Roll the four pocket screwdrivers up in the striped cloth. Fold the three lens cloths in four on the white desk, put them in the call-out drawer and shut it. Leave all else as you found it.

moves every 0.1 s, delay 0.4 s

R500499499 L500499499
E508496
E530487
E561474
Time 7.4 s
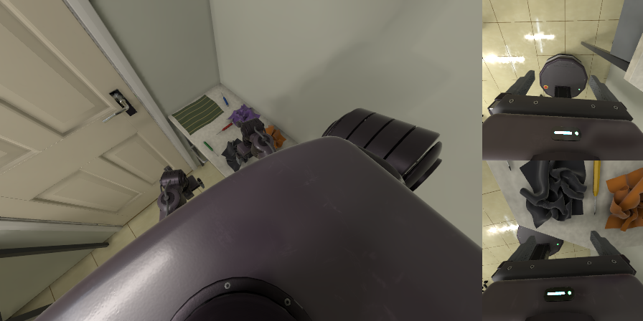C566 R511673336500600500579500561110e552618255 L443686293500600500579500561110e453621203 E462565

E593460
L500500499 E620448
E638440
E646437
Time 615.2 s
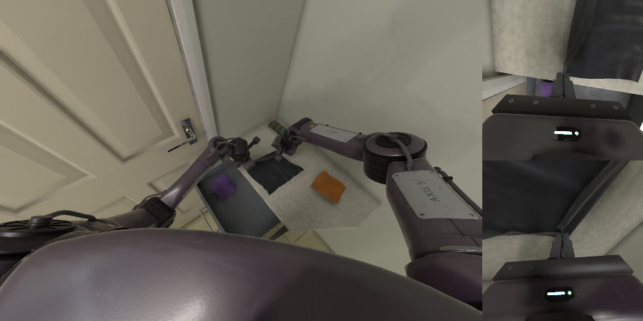C558 R550677378491594534413476543002e580569296 L506670354515595528562514422002e439616277 E509557

R500500499500501501500
hold
L499499499
R501500499500500500528
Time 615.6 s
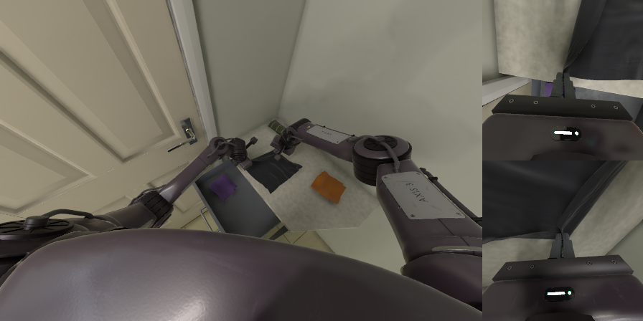C558 R548679380488593533413474542002e576572296 L503675359511595529561517423002e437614281 E509557

hold
R501499498
hold
hold
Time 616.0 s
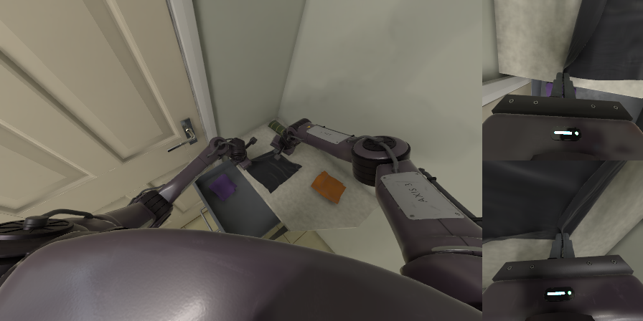C558 R548679381487593533414473542002e575573296 L502676359511595529561517423002e437613281 E509557

hold
hold
R501497496
R502492495
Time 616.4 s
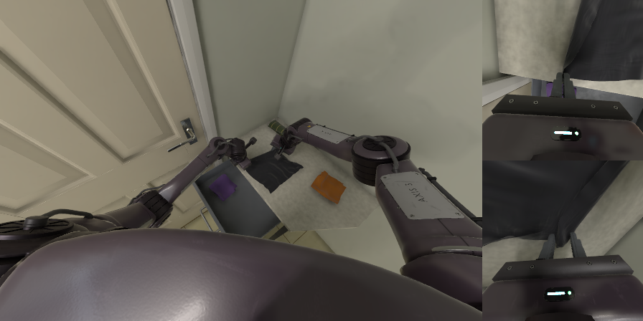C558 R549679381487593533413473542030e575572296 L502676359511595529561517423002e437613281 E509557

R502488495
R501486495500501500500
R503488493498505500500
R504489491496509501504
R505490490495511501500
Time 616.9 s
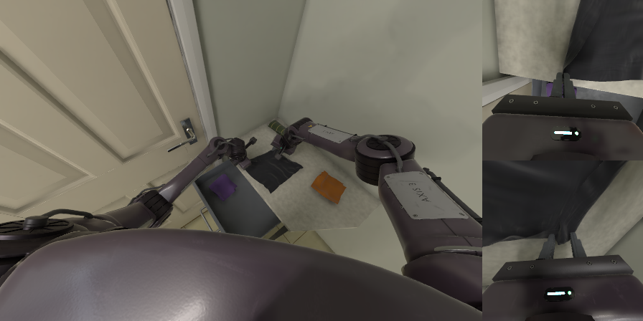C558 R549678380488593533413473543030e577571296 L502676359511595529561517423002e437613281 E509557

R505490489495511501506
R505490489494511501500
R505490490495511501500
R502493494497506501500
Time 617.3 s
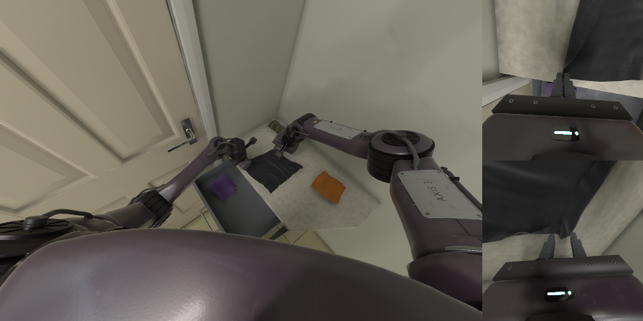C558 R551673378489594531417474549030e582568296 L502676359511595529561517423002e437613281 E509557

hold
hold
R500500498500500500500
hold
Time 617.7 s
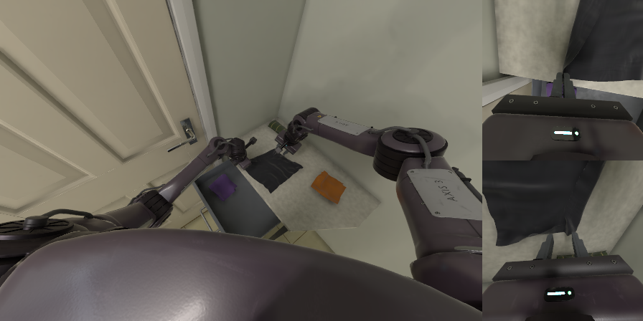C558 R553669374493596526427477565036e584566295 L502676359511595529561517423002e436613281 E509557

R500500498501501501500
R499501498503502505500
R499502499505504509500
R500502499507504511500
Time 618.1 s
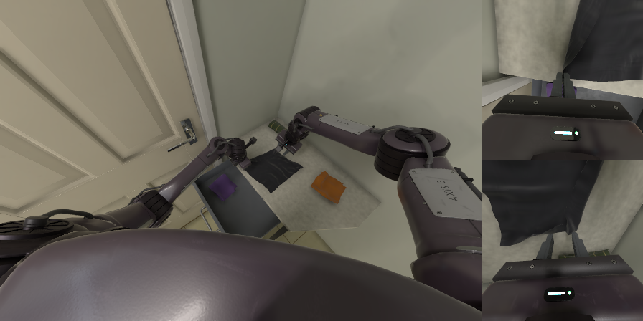C558 R553668374492597524428478566036e584565295 L502676359511595529561517423002e437613281 E509557

R500503499507504511500
R499503499507505512500
R499502499507505512497
R500502499507505511500
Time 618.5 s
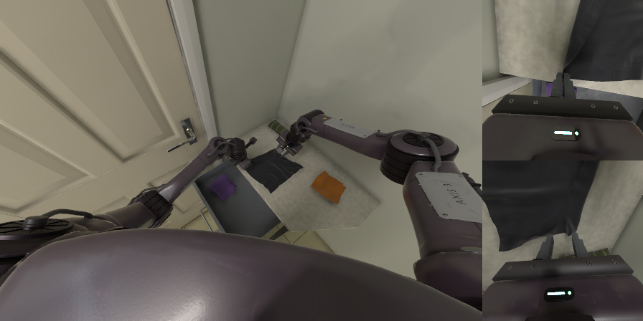C558 R553669374487595529432470567036e589567293 L502676359511595529561517423002e437613281 E509557

R499502500507504510500
R498505501504502507500
R497507503
R495508504
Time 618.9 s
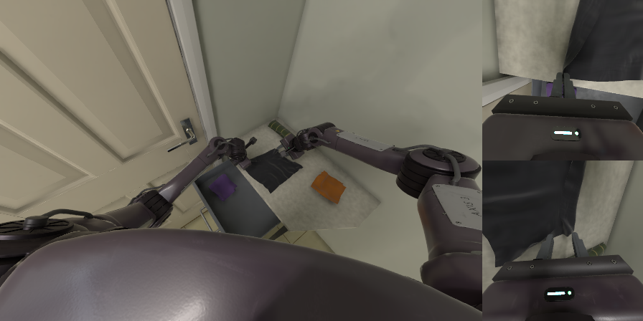C558 R553671374473588540444452568036e598571286 L502676360511595529561517423002e436613281 E509557

R495509503
R495505504
R495500506
R494499507
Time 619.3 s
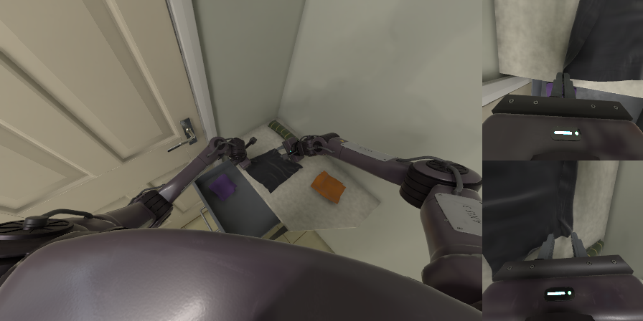C558 R552673375466582546452443566033e599575283 L502676360510595529561517423002e436613282 E509557

R494499507
R493499506
R494498506
hold
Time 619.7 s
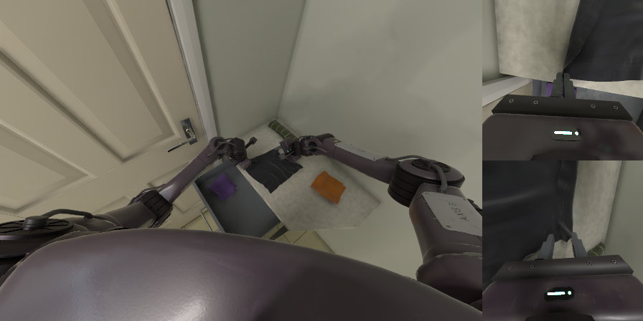C558 R550676377466582546452443566033e595577285 L502676360511595529561517423002e436613281 E509557

hold
hold
hold
hold
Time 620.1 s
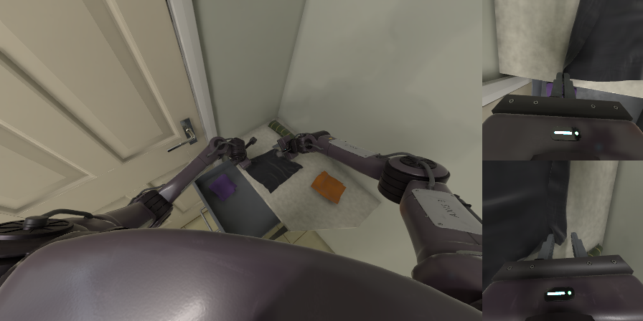C558 R548676381466582546452443566033e591578287 L502676360511595529561517423002e436613281 E509557

R501500498500500500494
R502500496500500500487
R503499495
R503499495501500500480
R503499495
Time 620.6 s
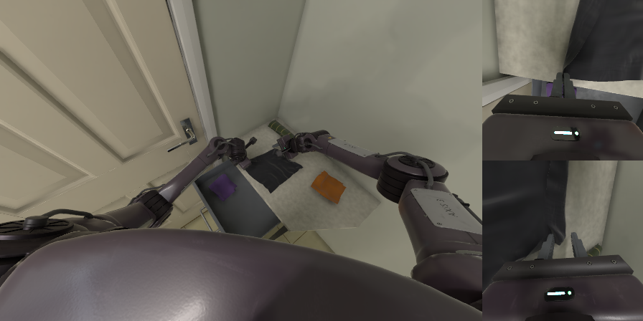C558 R548676381466582546452443566033e591578287 L502676360511595529561517423002e436613281 E509557

R502499495
hold
R500500498
R500501499
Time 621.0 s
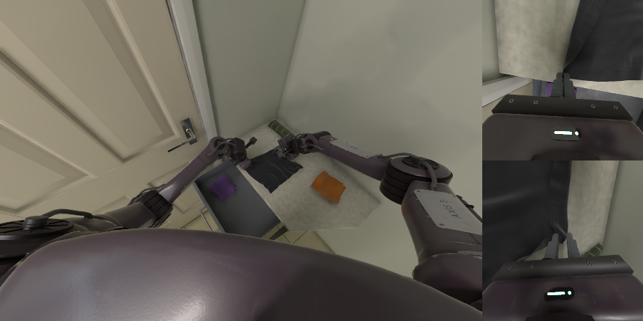C558 R549676380466582547452442566013e593578286 L502676360511595529561517423002e436613281 E509557

R499502500
R499502500
R499502500
R499502500
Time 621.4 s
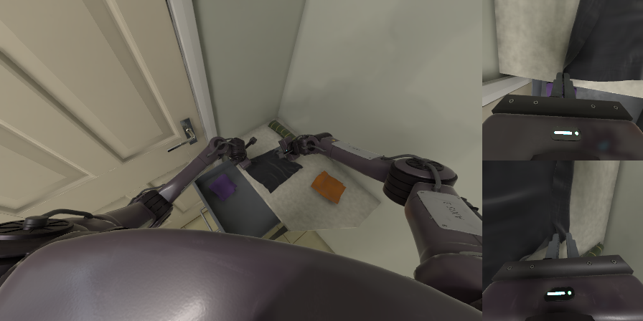C558 R549676379466582547452442566013e594578285 L502676360511595529561517423002e436613281 E509557

R499502500500500500495
R499501499
R500500498500500500493
R501500498
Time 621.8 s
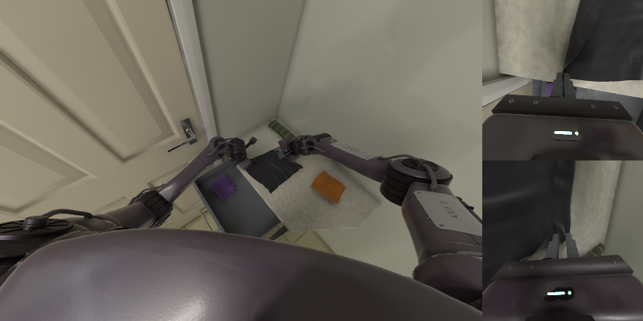C558 R549677379466582547452442566013e593579286 L502676360511595529561517423002e436613281 E509557

R501500497500500499495
hold
R500499498
R501500498
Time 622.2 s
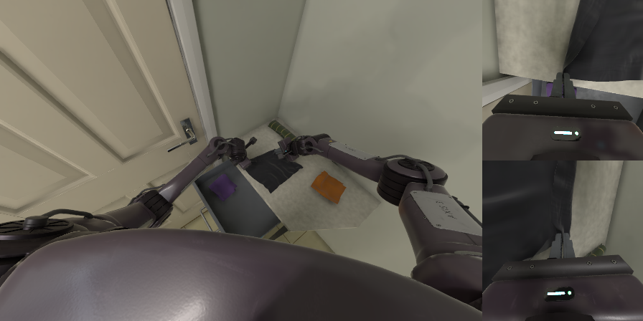C558 R549678379466582547452442566003e592579286 L502676360511595529561517423002e436613281 E509557

hold
hold
hold
hold
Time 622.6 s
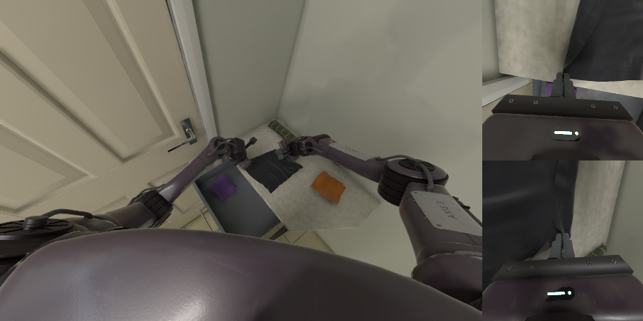C558 R549679379466582546452443566002e592579286 L502676360511595529561517423002e436613281 E509557

hold
R500495498
R500491498
R501490498
R500490498
R500490498
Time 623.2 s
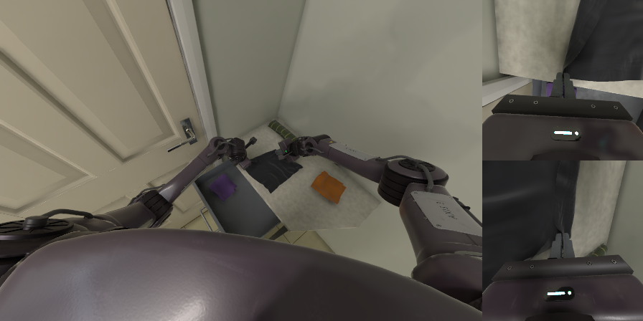C558 R550679379466582546452443566002e592580286 L502676360511595529561517423002e436613281 E509557

R500491498e502494502
R500494498e500495503
hold
hold
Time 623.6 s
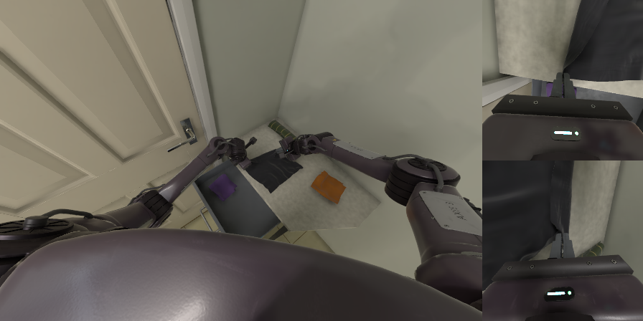C558 R550675379467582547452443566002e595578285 L502676360511595529561517423002e436613281 E509557

hold
hold
hold
R500495499499500500500 L503494495
R501491499498500499500 L507488491501499499500
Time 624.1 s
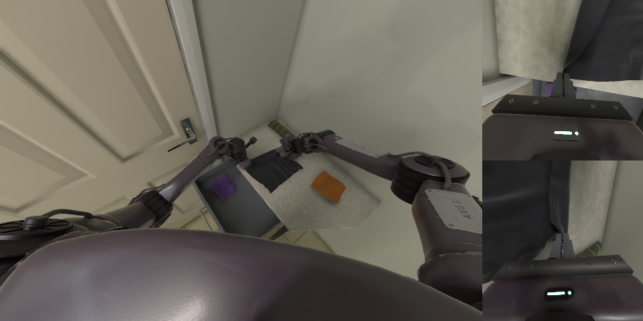C558 R550673378466582546452443566002e596575285 L502675360511595529561517423002e436613281 E509557

R502488498 L509485488
R501489497498500499500 L508486488501500499500
R501490498498500498500 L508486489501500498500
R501489499498500498500 L508486489
R504487496497500498500 L509484489501500499500
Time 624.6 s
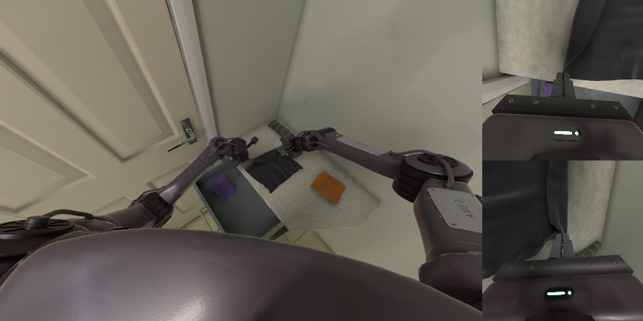C558 R551671378467583545451444567002e596574285 L504672357511595530562517423002e437614280 E509557

R508483494496500497500 L510484487502500498500
R510482493496500497500 L510484486
R510482492496500497500 L510482486501500498500
R510483492495500497500 L510483486501500498500
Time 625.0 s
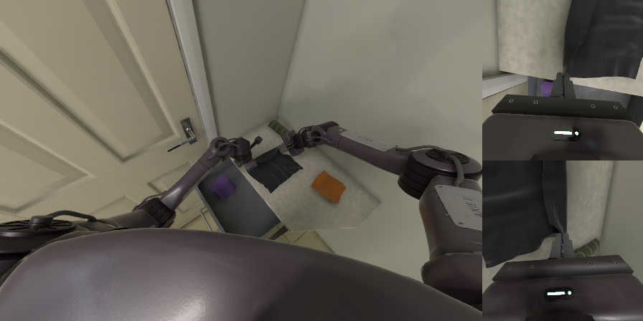C558 R552666378469585542450447569002e598571286 L508666353513594531562517424002e439616277 E509557

R510483493495500496500 L510483486501500498500
R509483491496500497500 L511483486501501497500
R509483488497500497500 L510483486500501497500
R510482487497500497500 L509483485499501496500
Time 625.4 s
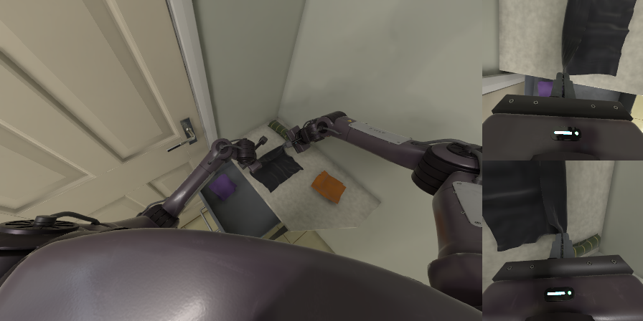C558 R556659375473589537448454572002e601565286 L513658347516593533563517424002e441618272 E509557

R510482487496500498500 L510483485500501496500
R510482487496500498500 L510483486500501496500
R509482488497500498500 L509483487499501496500
R509483488497500497500 L509482486499501497500
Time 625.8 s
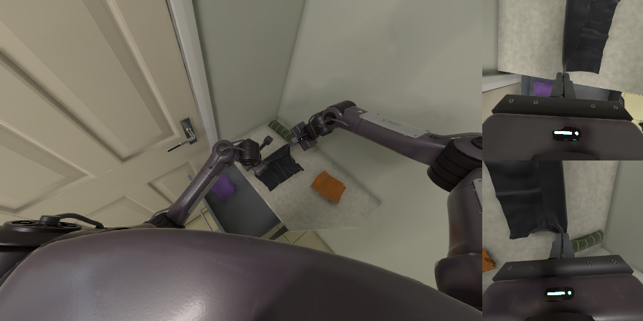C558 R561651371477592532446461574002e604560285 L518651341520592533563514423002e446620267 E509557

R509484488497500497500 L509484487500501497500
R505489492 L505490492
hold
R498500499
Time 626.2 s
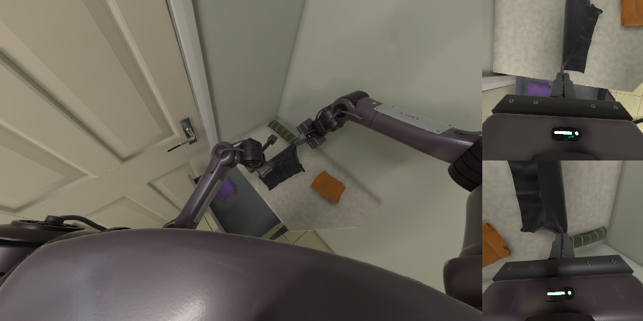C558 R566644366480594527445466576002e608555282 L522644335526591532562510422002e454621260 E509557

hold
hold
L499499498
hold
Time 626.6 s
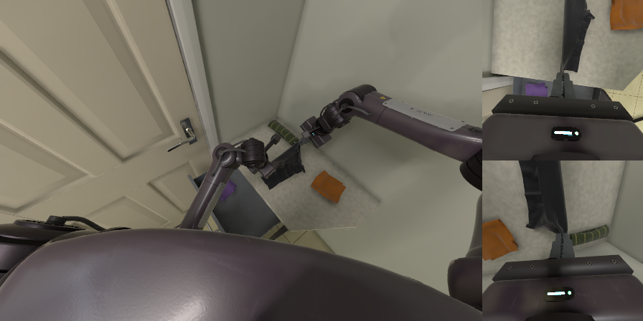C558 R567640364482595525444469577002e609552281 L524640333528590532562509422002e458621256 E509557

hold
hold
hold
R500499500
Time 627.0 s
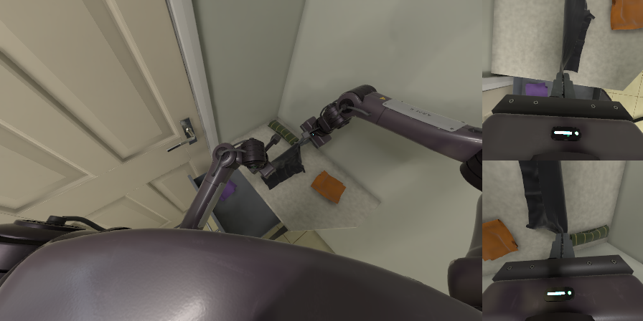C558 R567640364482595525444469577002e609553281 L524640333528590532562508422002e458621256 E509557

R502499500 L498499498
R502499501
R502499501 L498499498
hold
R500499500
Re497497503
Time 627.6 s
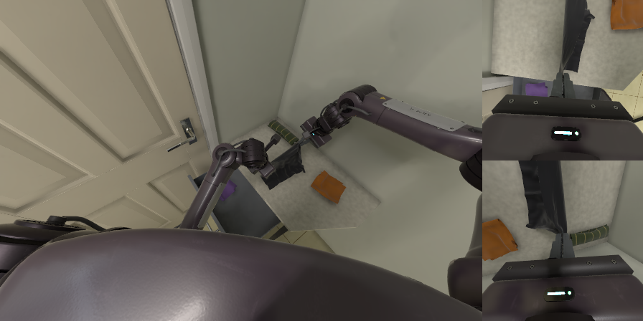C558 R568641364482595525444469577002e609553281 L524640332528590532562508422002e458621256 E509557

hold
hold
hold
hold
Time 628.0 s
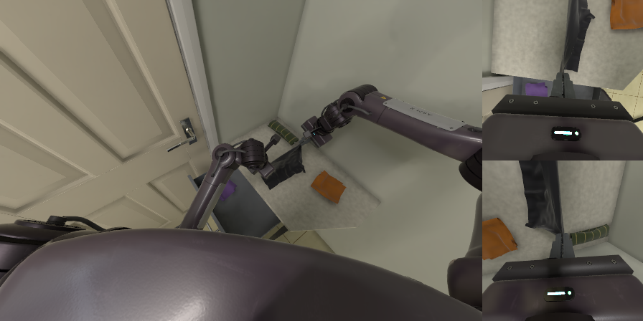C558 R568641364482595525444469577002e609553281 L524640332528590532562508422002e458621255 E509557

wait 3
Le495501497
hold
R500498499 Le493501495
hold
L498500499500500500500e493501496
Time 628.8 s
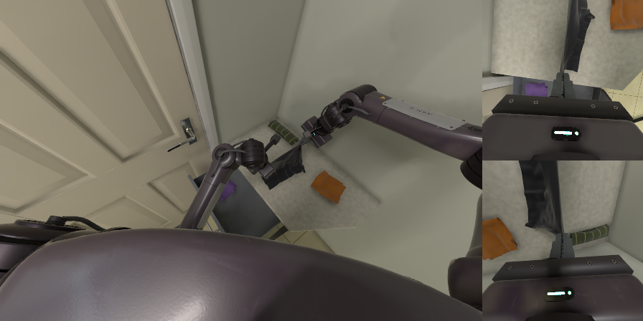C558 R568641364482595525444469577002e609552281 L524640332528590532562508422002e458621255 E509557

Le493501497
R500498499 L498499498
R502492495498500498500 L501493494501501497500
R506486489496500497500 L505487488501502495500
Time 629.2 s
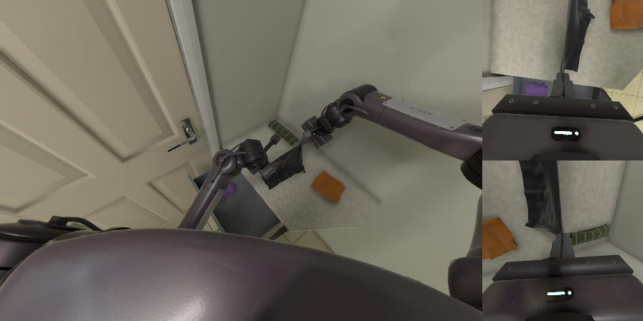C558 R569641364482595525444469577002e609552281 L524640332529590532562508422002e455622253 E509557

R507483486495500496500 L506483485500502494500
R508482486495500496500 L507483486500501494500e508499485
R508482486495500496500 L507483487500501494500
R508483486495500496500 L506483486501502494500
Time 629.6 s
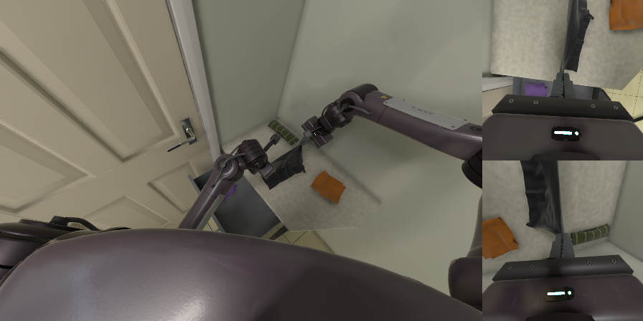C558 R569640364482595524444470577002e609551281 L524639332531590532561507421002e453622251 E509557

R508482486495500495500 L507482486502501494500
R508480487495500495500e497485502 L508481486503500494500
R508479486494500495500e495480503 L507480486504500494500
R507479487494500496500e494477502 L506480486504501495500
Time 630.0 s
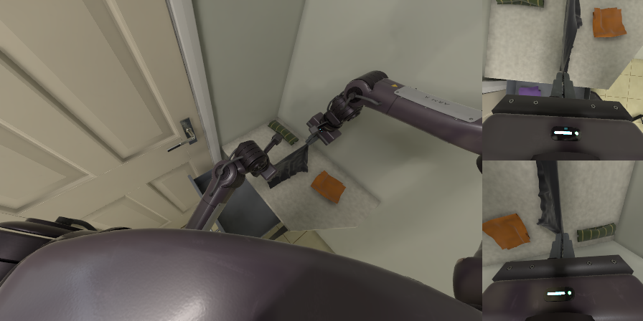C558 R573632358487598517443479579002e610547280 L528632326539586531560502420002e456622244 E509557

R504486491496501497500 L503487491502500497500e495502501
R502494496 L500495496
R501499499500500499500
hold
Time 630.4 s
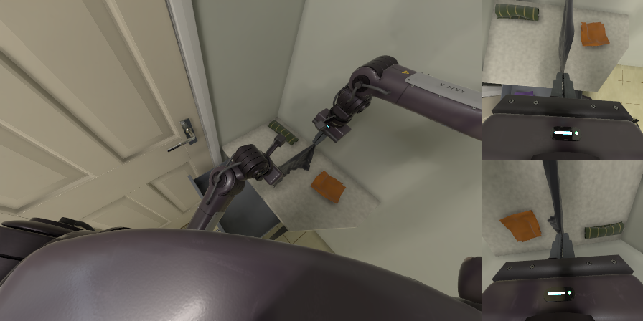C558 R576625353493599509442489580002e609540280 L532625320547581535559500419002e454622240 E509557

hold
hold
hold
hold
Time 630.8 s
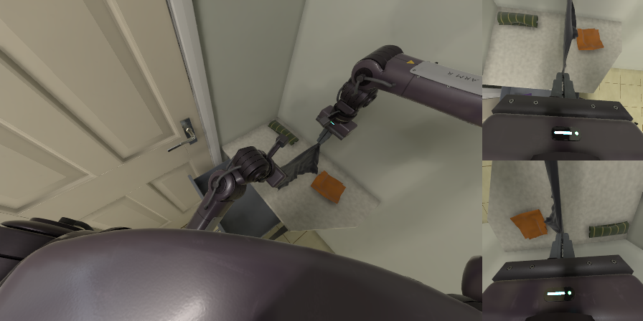C558 R578621351495600505442493581002e609536280 L533621318550579536559500419002e453623241 E509557

hold
hold
hold
hold
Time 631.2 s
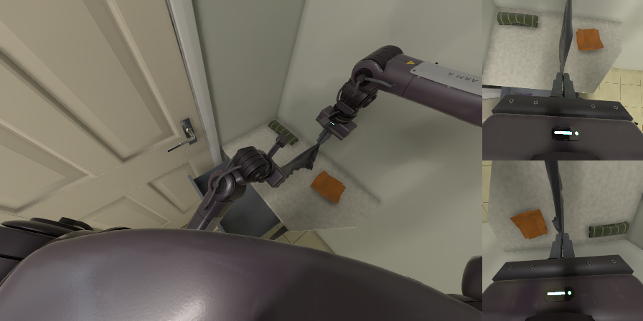C558 R578621350495600505442493581002e609536280 L533621318550579536559500419002e453623241 E509557

hold
hold
hold
hold
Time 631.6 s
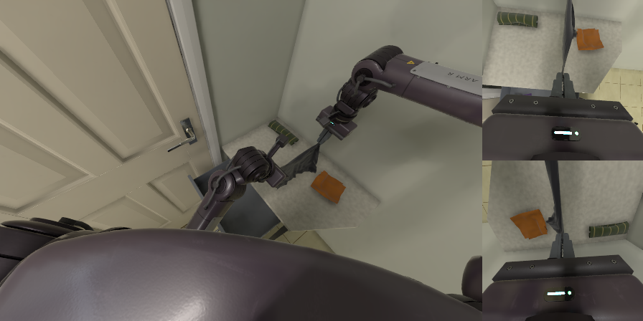C558 R578621350495600505442493581002e609536280 L533621318550579536559500419002e453623241 E509557

hold
hold
hold
hold
